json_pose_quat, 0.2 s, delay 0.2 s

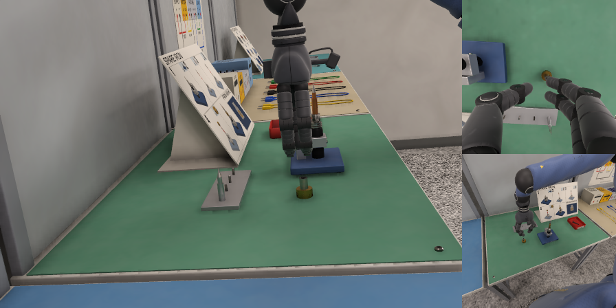R 541 150 99, -2 1 -100, -18 98 1, 23, tips 0 -23 176, 15 22 178, -15 22 178. Base. Camera 353 1046 337, 33 -91 -26, -95 -31 -11
{"arm": {"position": [0.541, 0.150, 0.099], "rotation": [0.007, 0.088, -0.996, -0.004], "gripper": 0.023, "thumb": [0.000, -0.023, 0.176], "index": [0.015, 0.022, 0.178], "middle": [-0.015, 0.022, 0.178]}, "base": [0.000, 0.000, 0.000]}

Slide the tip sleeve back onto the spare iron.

{"arm": {"position": [0.533, 0.165, 0.079], "rotation": [0.003, 0.088, -0.996, 0.000], "thumb": [0.000, -0.024, 0.176], "middle": [-0.015, 0.022, 0.179]}, "base": [0.000, 0.000, 0.001]}
